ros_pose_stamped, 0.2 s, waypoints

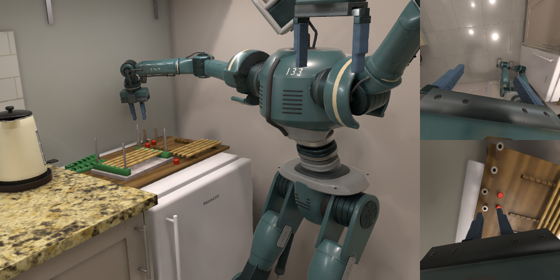R 209 -757 141, -17 -9 -98, -73 68 6, 31. L 389 412 454, 0 0 -100, 0 -100 0, 110. Base. Camera 960 920 535, -53 -81 -27, -83 56 -4
right_pose: {position: {x: 0.2091, y: -0.7572, z: 0.1414}, orientation: {x: 0.397, y: -0.913, z: 0.009, w: 0.095}}
right_gripper: {position: 0.0306}
left_pose: {position: {x: 0.3886, y: 0.4122, z: 0.4536}, orientation: {x: 1.000, y: 0.000, z: 0.000, w: 0.000}}
left_gripper: {position: 0.1100}
base: {forward: 0.0000, left: 0.0000, turn_left: 0.000}

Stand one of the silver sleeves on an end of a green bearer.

right_pose: {position: {x: 0.1842, y: -0.7856, z: 0.1188}, orientation: {x: 0.428, y: -0.898, z: 0.037, w: 0.095}}
left_pose: {position: {x: 0.3885, y: 0.4121, z: 0.4539}, orientation: {x: 1.000, y: 0.000, z: 0.000, w: 0.000}}
base: {forward: 0.0000, left: 0.0001, turn_left: 0.000}
